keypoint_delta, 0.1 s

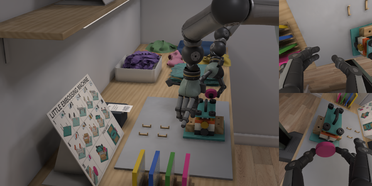R 323 638 1696, -22 68 -70, -94 -35 -4, 49, tips 0 -34 145, 23 82 144, 0 32 146, -23 78 145. L 179 587 1315, 0 100 0, 53 1 85, 33, tips 0 26 145, 23 -24 146, 0 -25 146, -23 -102 130. Base. Camera 765, 0 35 94, 100 1 0

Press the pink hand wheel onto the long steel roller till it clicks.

R485533505493452463516476479t500530490i500500500m500455480r500500500 L498500497498500499498500499t500500500i500499500m500500500r500500500 B500500500
